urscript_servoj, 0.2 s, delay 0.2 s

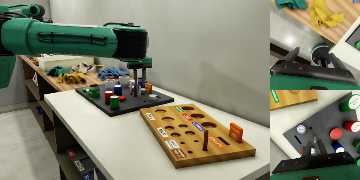R joints 82 61 -84 98 -95 88 -14, 594 -389 97, 1 0 -100, -77 64 -1, 25. L joints 105 58 -92 113 102 -97 56, 517 287 241, 0 0 -100, 0 -100 0, 110. Torso joints 584. Base. Camera -272 -1045 378, 75 60 -28, 62 -79 -2
servoj([1.4249, 1.0681, -1.4711, 1.7029, -1.6519, 1.5439, -0.2462]) # right
rq_move(196) # right
servoj([1.8321, 1.0169, -1.6017, 1.9787, 1.7728, -1.6903, 0.9719]) # left
rq_move(0) # left
set_torso([0.584])
set_base([0.000, 0.000, 0.0000])

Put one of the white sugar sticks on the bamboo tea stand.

servoj([1.3825, 1.0624, -1.4841, 1.6914, -1.6780, 1.4974, -0.2585]) # right
set_base([0.000, 0.000, -0.0003])
